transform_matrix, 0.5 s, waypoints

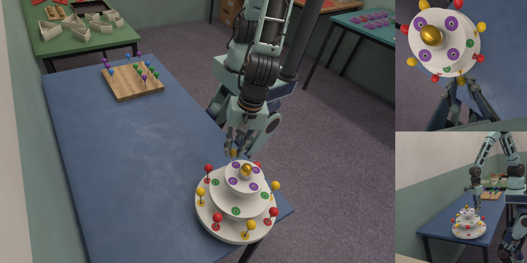R 274 297 151, 3 -3 -100, 84 -54 4, 24. Base. Camera 648 637 701, -40 -59 -70, -86 51 7
matrix: 0.543 0.839 0.031 0.274 0.840 -0.542 -0.030 0.297 -0.008 0.042 -0.999 0.151; gripper: 0.024
base: 0.000 0.000 0.000

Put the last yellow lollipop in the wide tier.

matrix: 0.543 0.839 0.033 0.274 0.840 -0.542 -0.032 0.297 -0.009 0.045 -0.999 0.125; gripper: 0.021
